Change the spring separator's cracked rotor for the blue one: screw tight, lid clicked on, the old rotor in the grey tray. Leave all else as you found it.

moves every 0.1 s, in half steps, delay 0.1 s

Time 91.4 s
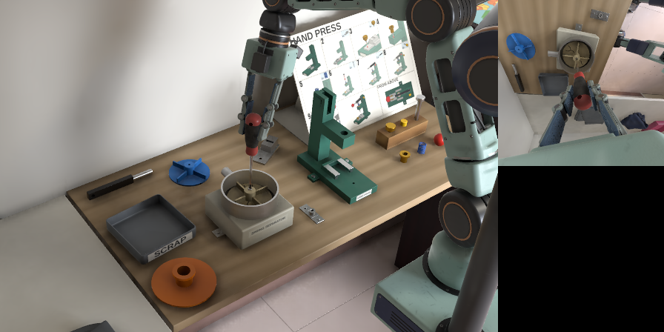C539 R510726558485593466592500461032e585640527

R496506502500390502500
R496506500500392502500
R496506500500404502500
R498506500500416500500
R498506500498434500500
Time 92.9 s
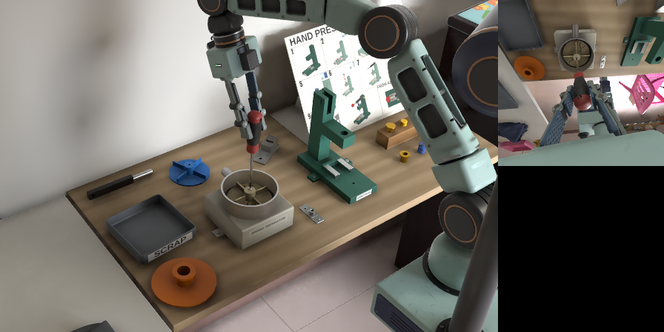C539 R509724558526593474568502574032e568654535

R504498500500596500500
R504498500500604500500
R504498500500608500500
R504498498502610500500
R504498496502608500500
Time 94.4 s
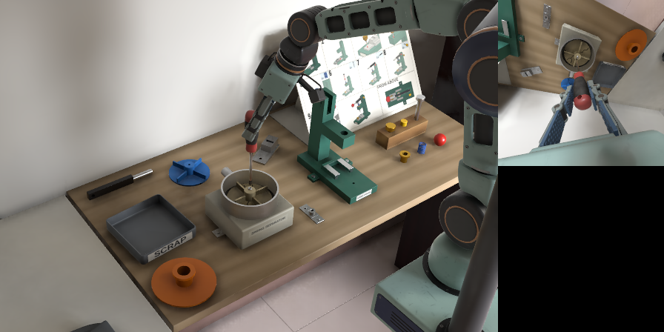C539 R510724557467593517459502409032e599627497

R496500498500582502500
R496500498500586502500
R496500502498590500500e451512506
R496500502498598500500
R494500500500606502500
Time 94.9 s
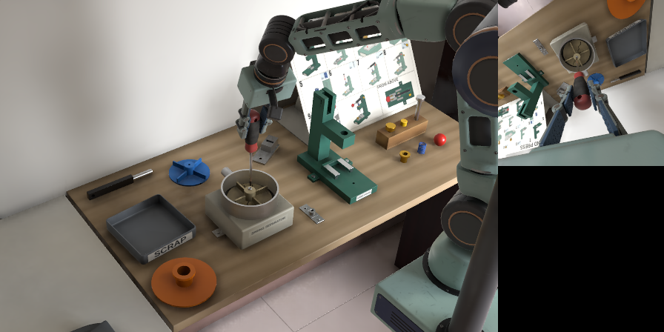C539 R509724557489593535407502464032e591629497

R498500504502610502500
R498502504502610500500
R498502504500610500500
R500502504500610500500
R502502504502610502500
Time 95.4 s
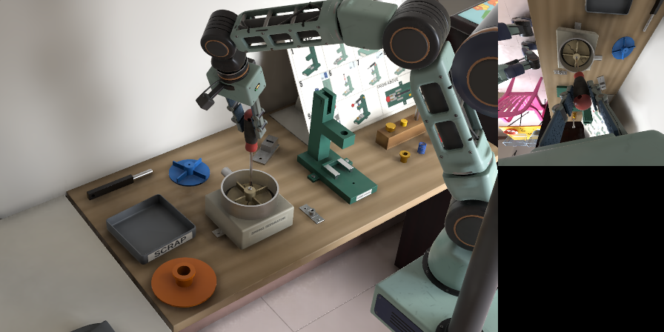C539 R508724557524593528421503561032e569638503

R502502504502612500500
R502500504502610500500
R502502504500606500500
R504500502500596502500
R502500502502584500500
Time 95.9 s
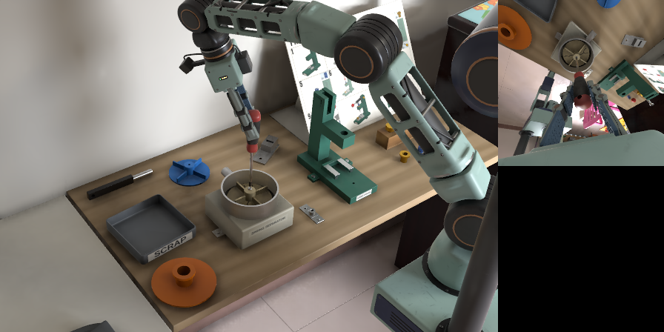C539 R508724558537593494512502599032e554651513

R502500500502564500500
R502502502500546500500e490506495
R502500502500524500500
R498502498
R500504500
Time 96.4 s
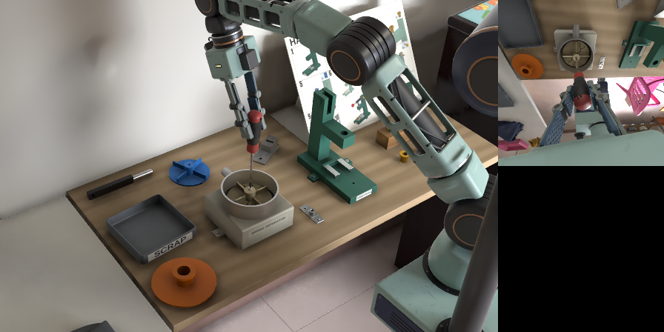C539 R508725559528593476561502579032e553654516

R502506500500500500500e494502494
R502508500
R500508500
hold
hold
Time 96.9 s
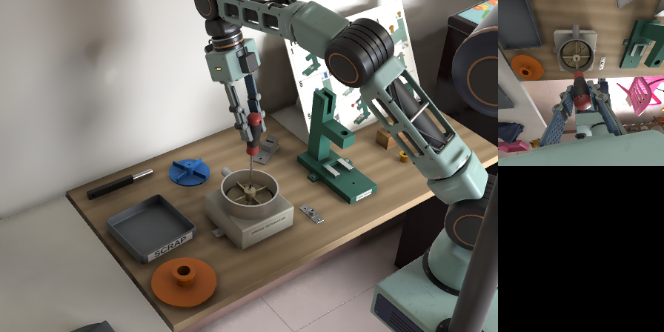C539 R509726558528593476561501579032e552654515

R498504500500480500500
R498504498500458500500
R498504498500436500500
R498504498500418500500
R498504498500404500500
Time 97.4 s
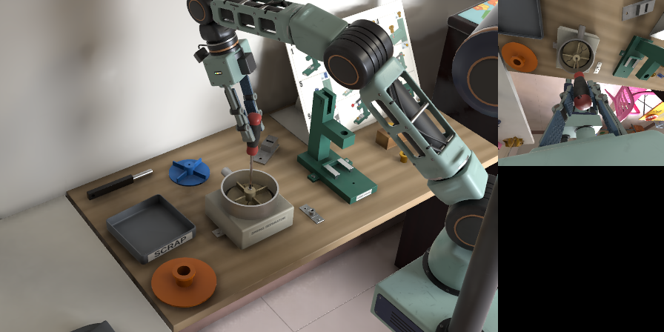C539 R508726558534593485537501593032e551653512

R498504498498394498500
R498504498498388498500
R500504498498388498500
R500502498498390500500
R500502498498390498500
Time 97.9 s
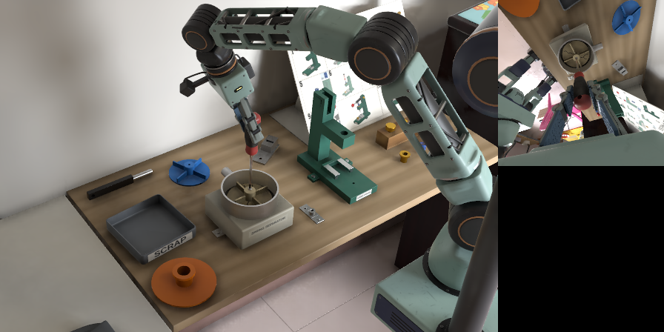C539 R508726557531593520443501582032e561642501

R502502498498390498500
R502502498498392498500
R502502500498392498500
R502502500498394498500
R502502500498404496500
